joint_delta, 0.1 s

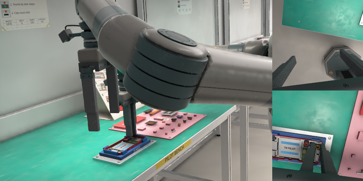R joints 87 31 -85 100 88 -93 88, 612 -132 42, 0 0 -100, -33 -94 0, 15. L joints 111 55 -85 108 -71 107 -123, 529 321 246, 0 0 -100, 0 -100 0, 128. Torso joints 588. Camera 233 1052 476, 27 -94 -22, -96 -26 -7

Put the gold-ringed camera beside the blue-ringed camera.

R499500499501499501500496
